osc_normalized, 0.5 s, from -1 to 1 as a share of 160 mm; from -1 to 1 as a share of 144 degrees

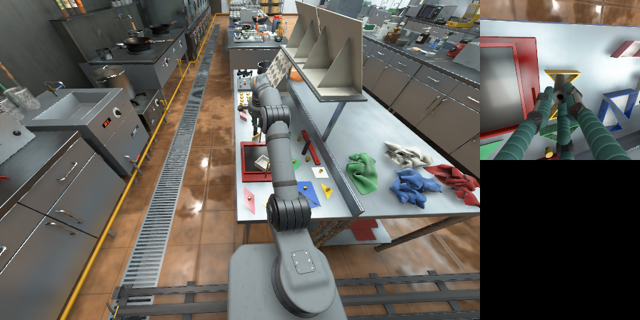R 793 49 936, 32 -4 -95, 71 68 21, 22. Base. Camera 18 166 1510, 66 -2 -75, -3 -100 0

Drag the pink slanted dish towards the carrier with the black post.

[0.163, 0.140, 0.208, 0.004, -0.048, -0.015, 0.81, 0.000, 0.000, 0.000]
